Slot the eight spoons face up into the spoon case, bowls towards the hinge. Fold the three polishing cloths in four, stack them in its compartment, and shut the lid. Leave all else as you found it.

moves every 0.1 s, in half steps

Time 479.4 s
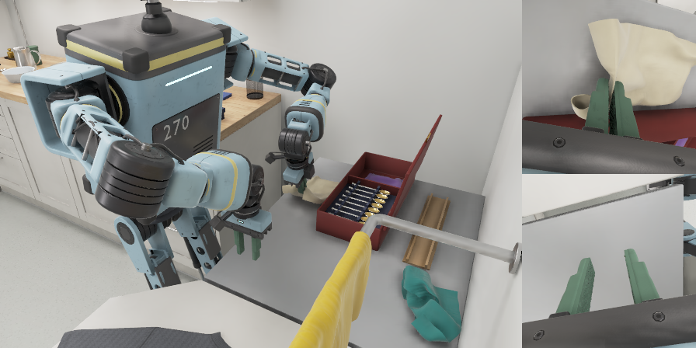C531 R488668434500600500414500551034e452578376 L530674514517594529548466581004e544603569

L503490505495500503500
L504488509493500504500
L505486511491500504500
L506484513489500505500
L509484513490498507500
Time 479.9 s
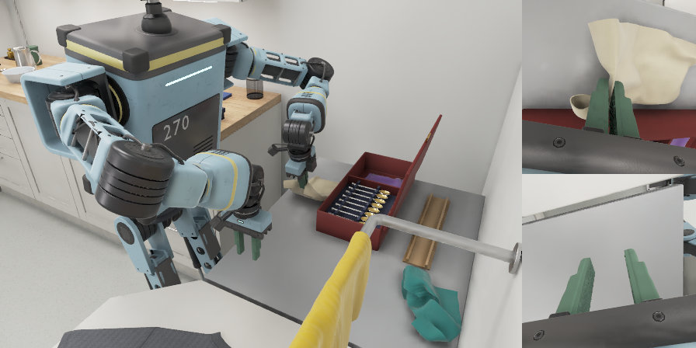C531 R488668434500600500414500551034e452578376 L531670517514597522550474583004e543600577

L509486513490498507500
L509488513490500507500
L510490515488500508500
L511494517487500509500
L510496520486500507500
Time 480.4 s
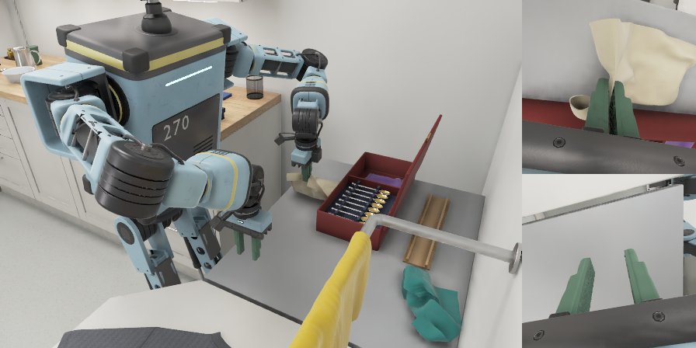C531 R488668434500600500414500551034e452578376 L534667521507599513551485585004e539595589

L512496519487500506500
L511496517488500508500
L511496517487498509500
L511496517487498509500
L512498519487500509500
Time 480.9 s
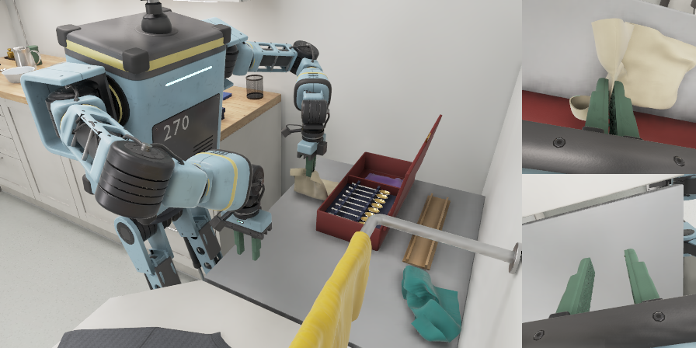C531 R488668434500600500414500551034e452578376 L537666526499600499551501586004e533591601

L512500519486500507500
L511502517486500507500
L509504518488500508500
L511506517488500508500
L511506517486500507500
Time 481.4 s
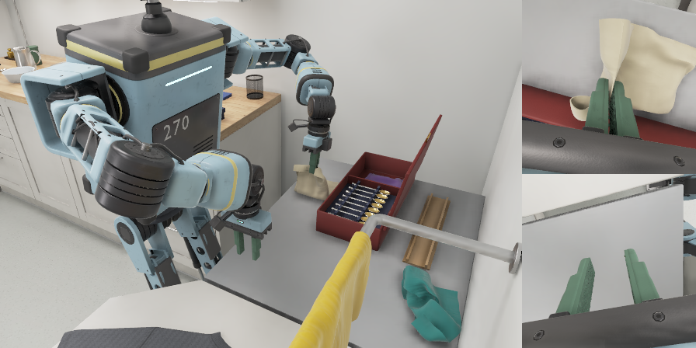C531 R488668434500600500414500551034e452578376 L540666531493599488551514585004e527588609

L511506517486500507500
L511508517488500508500
L511508517488500508500
L511508517487500509500
L511508517487498506500
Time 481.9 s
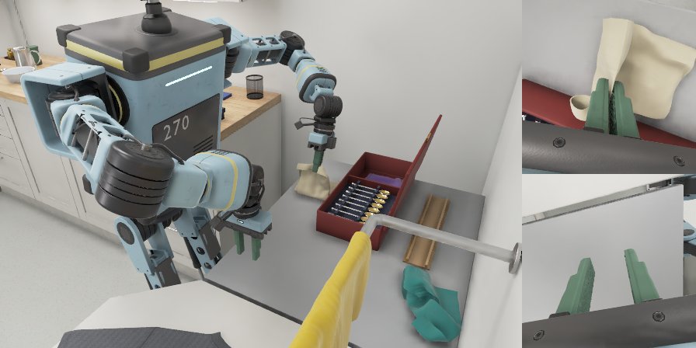C531 R488668434500600500414500551034e452578376 L543668536485596476550528582004e522585614

L507510514487498506500
L506512513490500507500
L508514512490500507500
L507514510489500505500
L505514511491500504500
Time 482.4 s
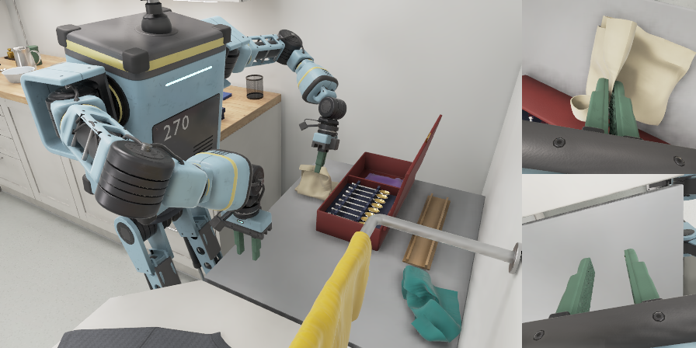C531 R488668434500600500414500551034e452578376 L545672539479592466547540579004e520585615

L505514511491500504500
L505514511492500506500
L506512508492500506500
L505510506493500504500
L503508505495500503500
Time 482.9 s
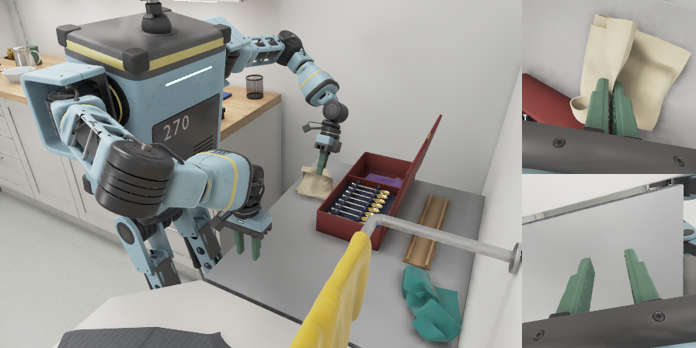C531 R488668434500600500414500551034e452578376 L547675542475587458545549575004e520586615

L502506504
L500502500
hold
hold
hold
L500502500498500501500
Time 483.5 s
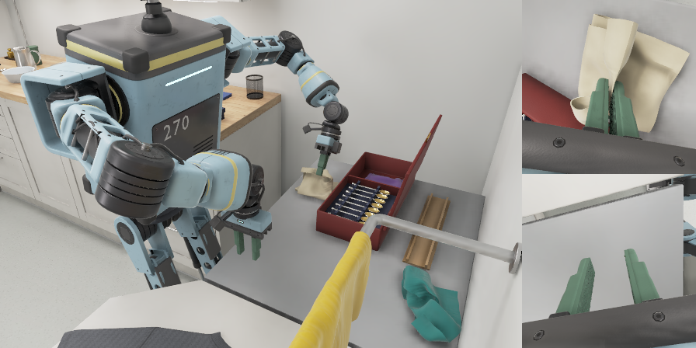C531 R488668434500600500414500551034e452578376 L547676543474587457545550574004e520586615

L501506502
L501512502498500501500
L502516504496500502500
L502518504495500503500
L502518504
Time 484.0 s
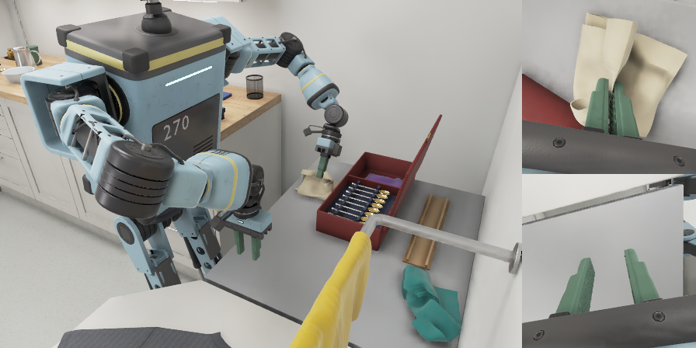C531 R488668434500600500414500551034e452578376 L547680543473585455544553573004e521588614

L501518502496500502500
L501516502
L501514502
L501512502
L501512502
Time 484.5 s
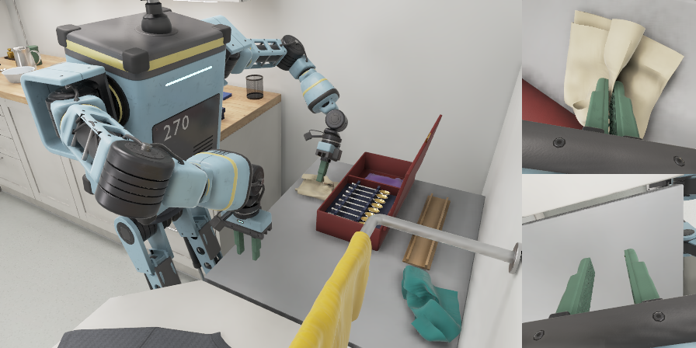C531 R488668434500600500414500551034e452578376 L548684544472584454544554572004e522590613

L501510502
L500508500
L500506500498500501508
L500502500
L499498498500500500510
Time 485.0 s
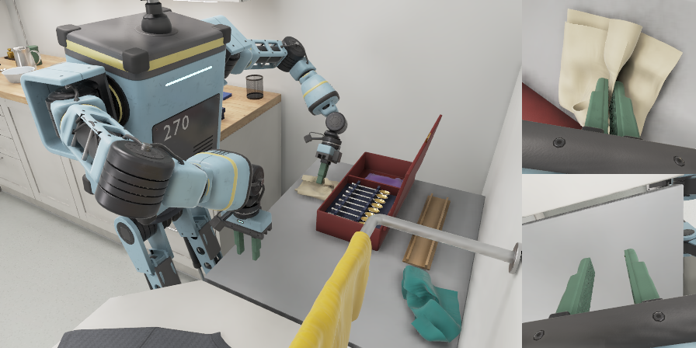C531 R488668434500600500414500551034e452578376 L548686544472584453543555572004e522591612

L498496496500500500508
L497496495500500500508
L496496493
L496494493500500500520
L495494494
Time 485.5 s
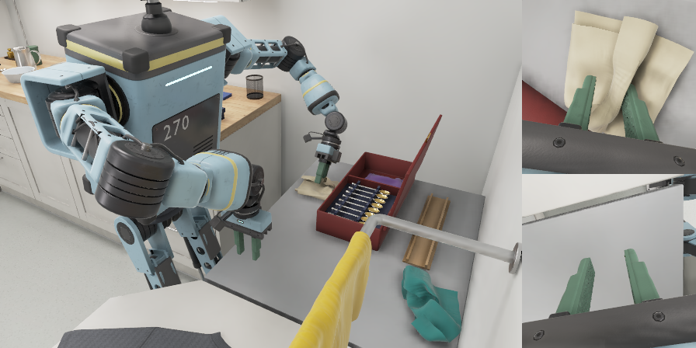C531 R488668434500600500414500551034e452578376 L547685543472584453543555572029e522590613

L495494494500500500508
L497492495
L499490498
L503488505
L507486510
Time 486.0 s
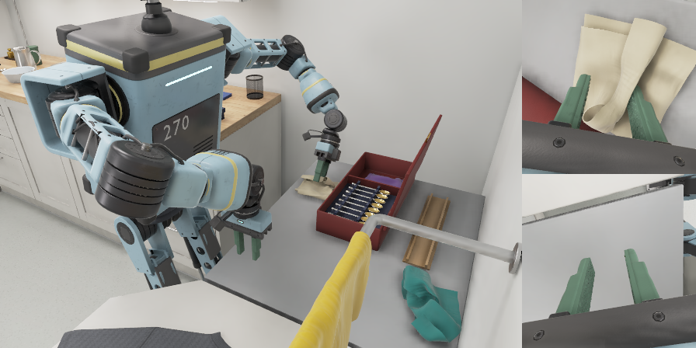C531 R488668434500600500414500551034e452578376 L546682542472584453543555572040e522589613

L509484513
L509484513
L507484510504500498500
L504484507507500496500
L502482504513500494500
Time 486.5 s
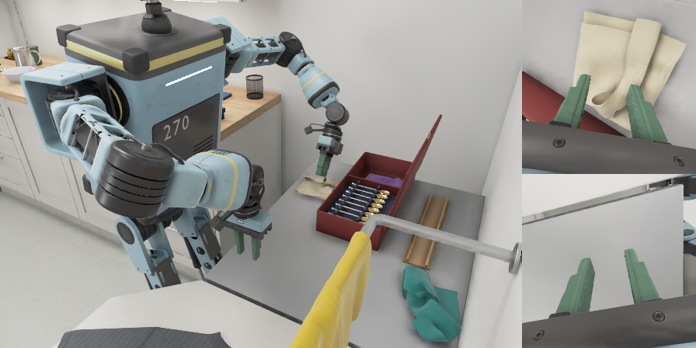C531 R488668434500600500414500551034e452578376 L548678545473585455544552573040e520587615

L499480498517500489500
L497480495521500487500
L496482496522500487500
L498480496522500487500
L498480496521500487500
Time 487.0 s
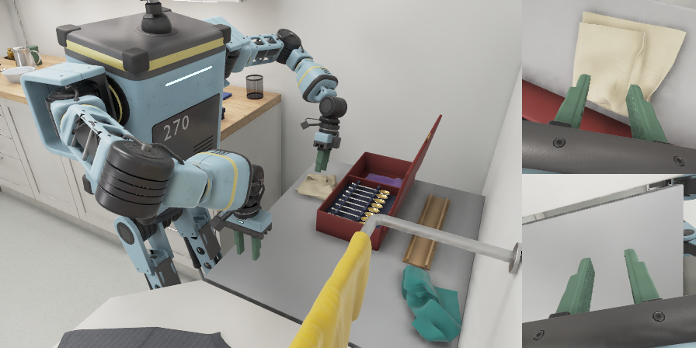C531 R488668434500600500414500551034e452578376 L548672544484595473549532581040e519584616

L498480496521500487500
L498482496520500490500
L498488496514500493500
L498492496508500494500
hold
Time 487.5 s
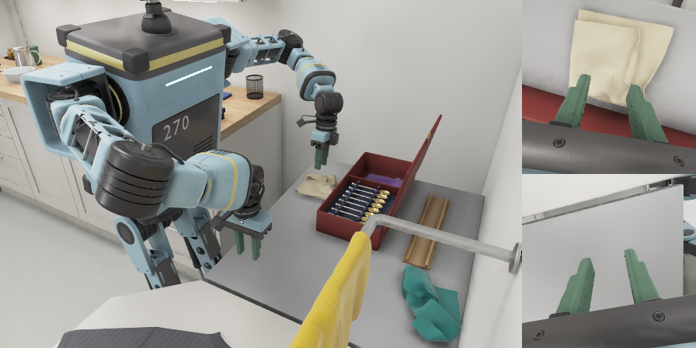C531 R488668434500600500414500551034e452578376 L547668543493599487550515585040e521585615

L500498500502502499500
hold
hold
L497504499502500499500
L495512498504500498494
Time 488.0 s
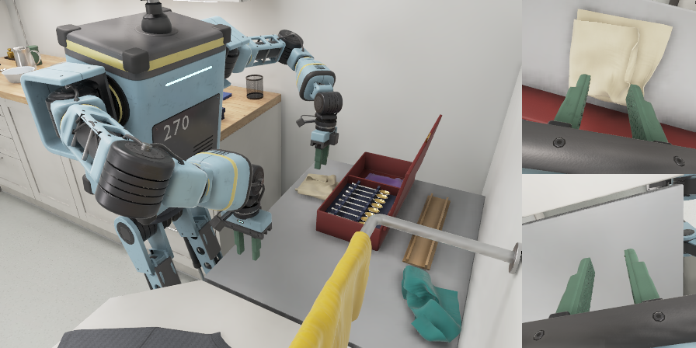C531 R488668434500600500414500551034e452578376 L547668543494599489551513585040e521585614

L491520496505500497500
L488526495509500496490e516508483
L487530493511500495500
L487532493512500492495
L484536495512500492500
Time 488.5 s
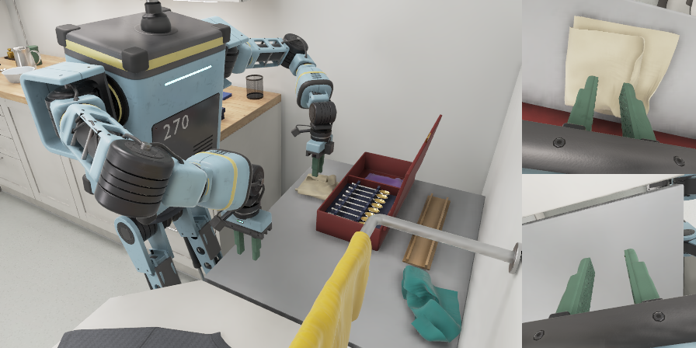C531 R488668434500600500414500551034e452578376 L544675542498600497551503586024e525588610

L486532494512500492495
L487530496511500495500
L489528496509500496500
L494524496
L496522497502500499500
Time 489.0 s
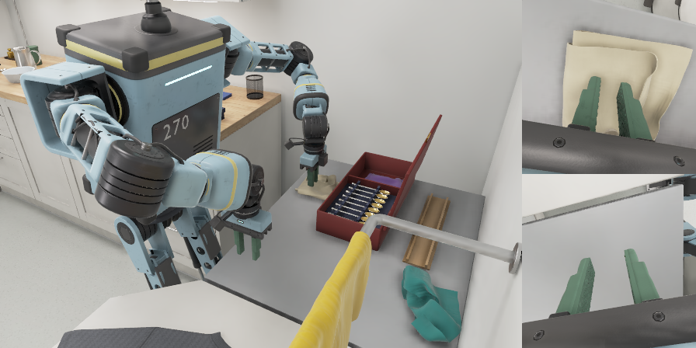C531 R488668434500600500414500551034e452578376 L541683540503600506551494586019e529594605

L499520498502500499500
L500516500
L500512500
L500510500
L500508500
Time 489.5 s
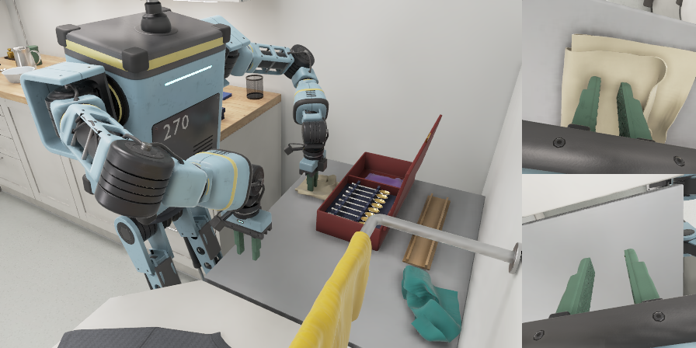C531 R488668434500600500414500551034e452578376 L541688540504600506551493586019e530596603

L501504502500500500504
hold
L502500504498500501508
L503500505
L504500507496500502508
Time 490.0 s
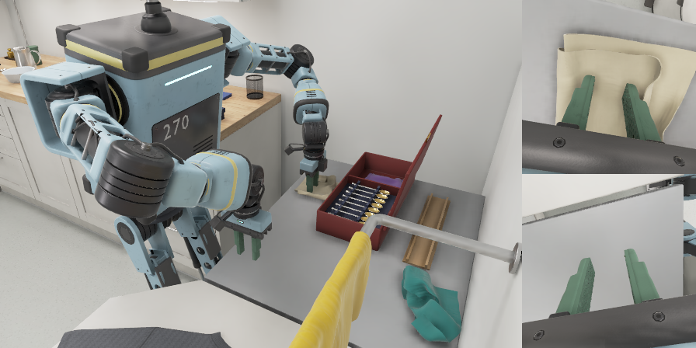C531 R488668434500600500414500551034e452578376 L541688541503600506551494586031e529596604

L506500508
L506500508498500501508
L504502507498500501500
L504502507498500501509
L504500509
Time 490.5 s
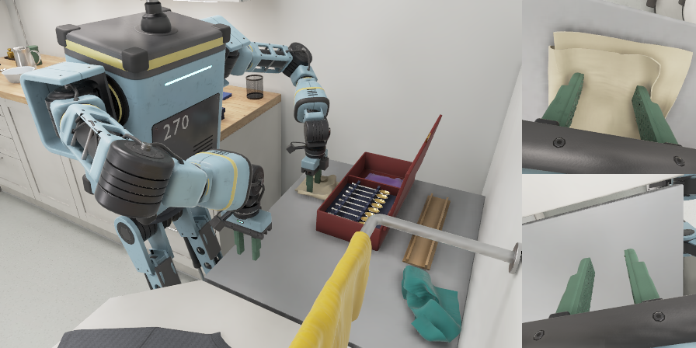C531 R488668434500600500414500551034e452578376 L543688543502600503551496586056e528594606

L504500509498500501508
L506500508
L505500506500500500508
L505500506500500500500
L504502509500500500508
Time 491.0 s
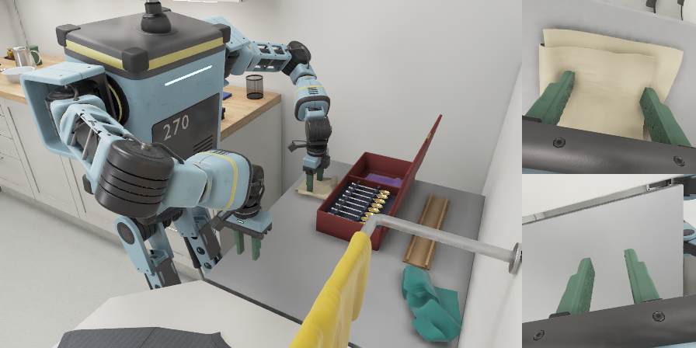C531 R488668434500600500414500551034e452578376 L544688545502600503551497586072e527593607

L504502509
L504500507498500501508
L504500509
L504500507500500500504
L504500504
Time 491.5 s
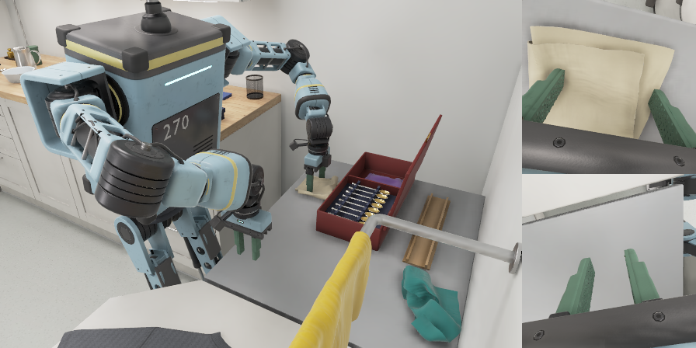C531 R488668434500600500414500551034e452578376 L545688547501600502551498586092e526592608

L504500503
L502496504
L501490502
L500482500498500501500
L499476498
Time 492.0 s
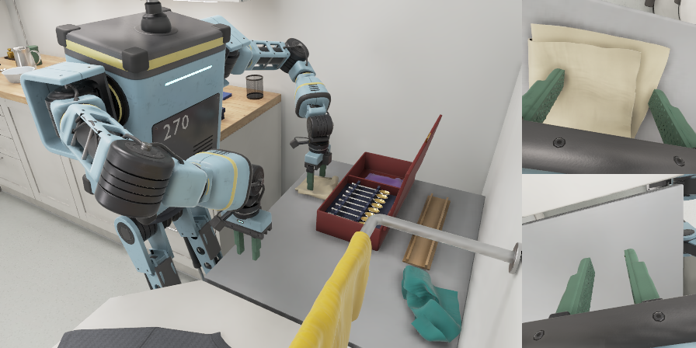C531 R488668434500600500414500551034e452578376 L546686548501600501551498586092e525591610

L500472500
L500470500
L500470500498500501500
L502470499
L500472500
